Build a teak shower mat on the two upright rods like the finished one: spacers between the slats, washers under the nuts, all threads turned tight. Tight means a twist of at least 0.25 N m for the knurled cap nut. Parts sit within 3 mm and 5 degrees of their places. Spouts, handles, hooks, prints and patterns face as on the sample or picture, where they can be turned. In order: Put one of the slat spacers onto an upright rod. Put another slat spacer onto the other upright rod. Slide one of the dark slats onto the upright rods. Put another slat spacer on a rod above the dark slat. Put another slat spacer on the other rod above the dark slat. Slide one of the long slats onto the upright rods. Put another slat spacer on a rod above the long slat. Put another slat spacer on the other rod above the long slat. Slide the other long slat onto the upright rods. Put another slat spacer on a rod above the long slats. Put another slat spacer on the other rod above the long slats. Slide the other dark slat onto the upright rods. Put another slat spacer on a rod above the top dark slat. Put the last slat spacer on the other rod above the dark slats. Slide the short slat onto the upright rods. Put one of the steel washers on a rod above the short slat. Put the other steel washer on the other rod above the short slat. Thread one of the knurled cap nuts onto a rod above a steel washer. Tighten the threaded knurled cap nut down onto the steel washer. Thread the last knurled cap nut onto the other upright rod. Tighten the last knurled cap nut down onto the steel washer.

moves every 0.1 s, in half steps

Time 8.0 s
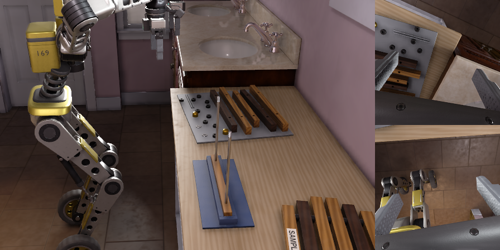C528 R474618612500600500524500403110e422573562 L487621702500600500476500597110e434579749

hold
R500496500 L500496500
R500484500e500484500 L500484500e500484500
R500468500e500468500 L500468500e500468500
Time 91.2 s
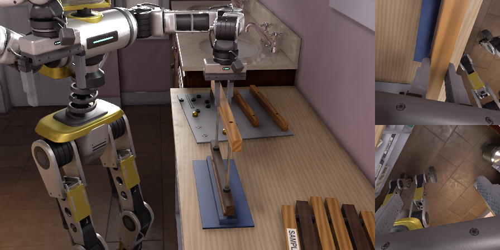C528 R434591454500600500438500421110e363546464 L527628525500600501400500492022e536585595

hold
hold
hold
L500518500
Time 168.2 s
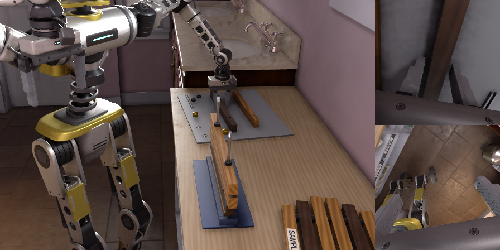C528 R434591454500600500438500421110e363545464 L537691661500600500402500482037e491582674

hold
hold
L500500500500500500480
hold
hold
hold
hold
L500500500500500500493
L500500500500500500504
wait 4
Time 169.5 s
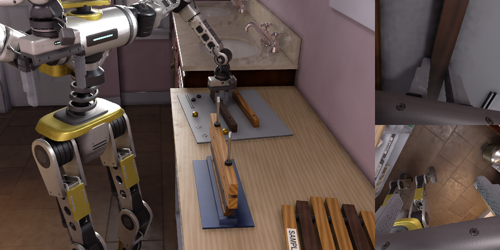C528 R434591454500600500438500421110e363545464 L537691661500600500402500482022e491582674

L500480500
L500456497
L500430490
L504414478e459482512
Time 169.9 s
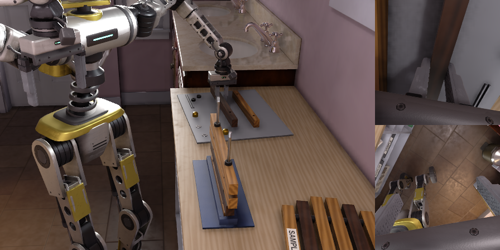C528 R434591454500600500438500421110e363545464 L537682660501600500402501482022e486579675

L509412454499502502500e472488507
L515420432e488494503
L516426420500504500500
L517428416500504500500
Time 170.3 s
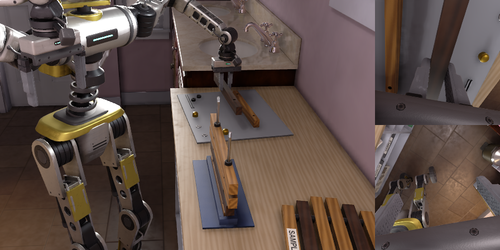C528 R434591454500600500438500421110e363545464 L540665647500600500401500483022e483577676

L516430415
L517432416499504502500
L516432415
L514432413498504499500
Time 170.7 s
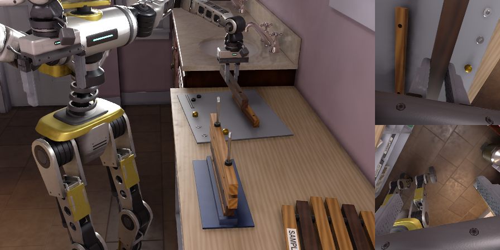C528 R434591454500600500438500421110e363545464 L544649629499600500401500486022e490579674

L511434411498504499500
L506436410
L503440408500504500500
L497444406500504500500
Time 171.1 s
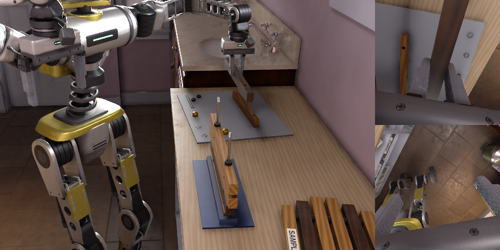C528 R434591454500600500438500421110e363545464 L545635609500600500401500488022e503583667

L488448405
L482450403500502500500
L475456402500504500500
Re500500500 L468462402e562504426
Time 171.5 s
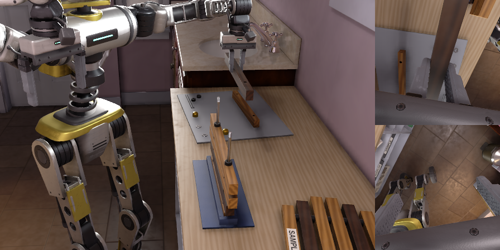C528 R434591454500600500438500421110e363545464 L542625588500600501400500490022e519588653

L459470403497502500500
L454476404498502499500
L446486408
L442492413499502502500e538488418
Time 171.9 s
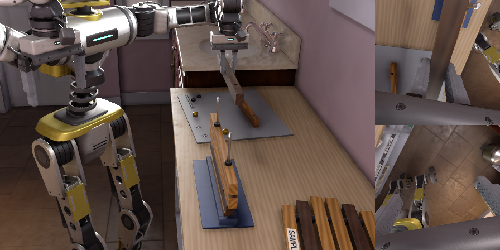C528 R434591454500600500438500421110e363545464 L532620567501600501400501491022e530588635

Re500496500 L445498427499502502500e525482432
L453502443e516482447
L466504462e510488463
L478500476e505488479
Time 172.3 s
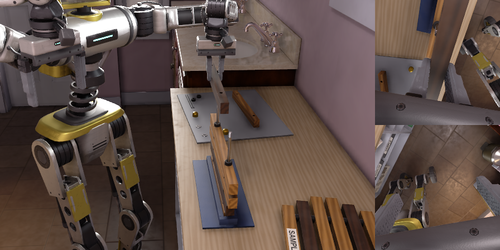C528 R434591454500600500438500421110e363545464 L522620554500600501400500492022e534584622

L489500487e502492487
L496500495e501498496
hold
L500500500
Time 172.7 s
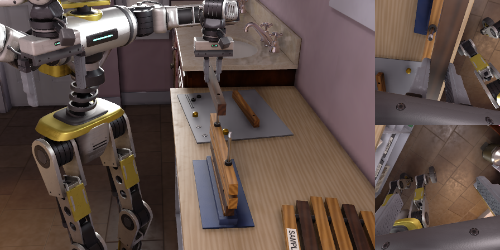C528 R434591454500600500438500421110e363545464 L520620553500600500400500492022e535583621

hold
hold
L503500482
L507504463
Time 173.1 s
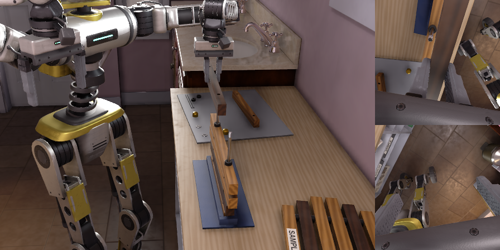C528 R434591454500600500438500421110e363545464 L520620551500600500400500492022e535583619

L514506441
L518508424
L519508417
L518508421
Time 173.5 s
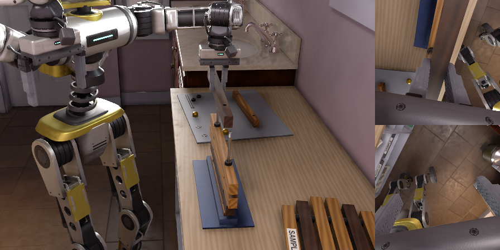C528 R434591454500600500438500421110e363545464 L524622536499600501400499492022e536583605

L515508436
L512506454
L509506472
L503508485
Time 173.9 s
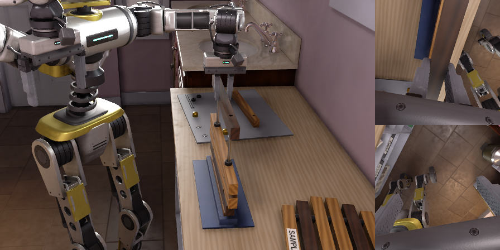C528 R434591454500600500438500421110e363545464 L527624525500600500400500492022e536584595

L500510493
L501510498
L500510500
L499512502
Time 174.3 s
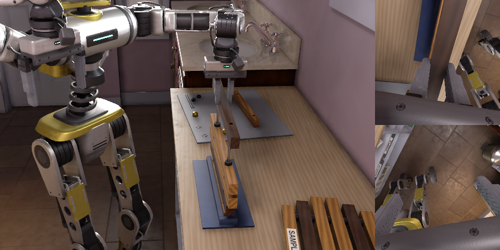C528 R434591454500600500438500421110e363545464 L527626525500600500400500492022e536585595

L499512502
L500510500
hold
hold
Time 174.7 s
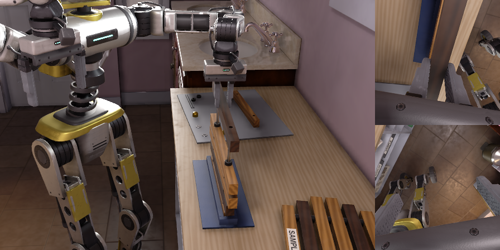C528 R434591454500600500438500421110e363545464 L527628525500600500400500492022e536586595

hold
hold
L500500500498502499500
L500502500496502499500
L499504502494500501500
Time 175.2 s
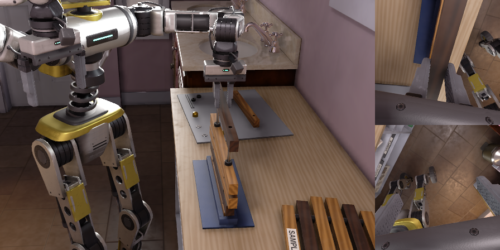C528 R434591454500600500438500421110e363545464 L527629525500600498400500493022e536586596

L499504502494500501500
L502504501496500499500
L500506500496500499500
L500518500
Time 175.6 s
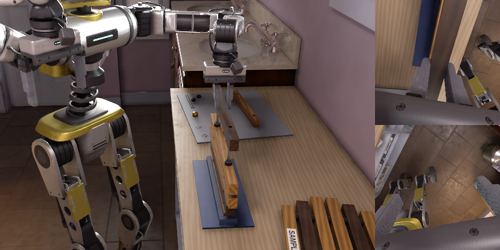C528 R434591454500600500438500421110e363545464 L527630525500600495400500493022e536587598

L500532500498500499500
L500544500
L500550500
L500552500
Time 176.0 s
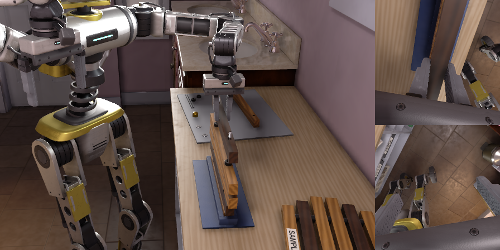C528 R434591454500600500438500421110e363545464 L527640525501600495400500493022e536592599

L500548500
L500536500
L499524502
L500510500
